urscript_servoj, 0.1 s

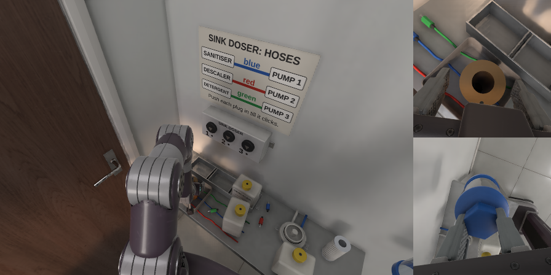R joints 34 26 19 83 0 51 -145, 434 -434 346, 1 0 -100, -93 -36 -1, 41. L joints 24 42 53 92 0 -48 0, 438 353 108, 60 26 -76, 40 -92 0, 94. Torso joints 837. Base. Camera 15 39 936, 62 35 -70, 49 -87 0
servoj([0.5854, 0.4582, 0.3304, 1.4450, 0.0048, 0.8954, -2.5298]) # right
rq_move(145) # right
servoj([0.4159, 0.7288, 0.9284, 1.6012, -0.0067, -0.8333, 0.0075]) # left
rq_move(1) # left
set_torso([0.837])
set_base([0.000, 0.000, 0.0000])

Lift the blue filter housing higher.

servoj([0.5857, 0.4574, 0.3298, 1.4450, 0.0052, 0.8963, -2.5303]) # right
rq_move(252) # right
servoj([0.3728, 0.5737, 0.9758, 1.7650, 0.0161, -0.8880, 0.0118]) # left
set_base([0.000, 0.000, 0.0003])
